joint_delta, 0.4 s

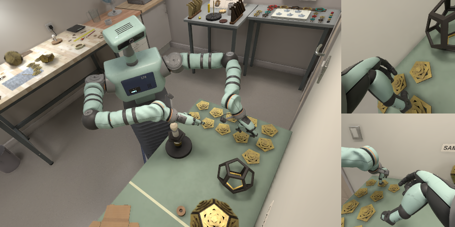R joints 102 27 -73 86 -106 40 -119, 480 209 253, -34 62 -70, 87 50 2, 47, tips 13 -1 103, 13 80 103, 5 37 63. L joints 64 83 -57 100 80 -87 102, 561 430 117, 0 0 -100, -79 -61 0, 28, tips 13 -11 92, 13 -64 92, 5 -37 62. Torso joints 218. Base. Camera 1026 39 927, -68 7 -73, 27 95 -16

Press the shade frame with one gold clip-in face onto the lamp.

R500500500500500500500501t499500500i500500500m500500500 L509427495395464526459490t501494499i501507500m500500500
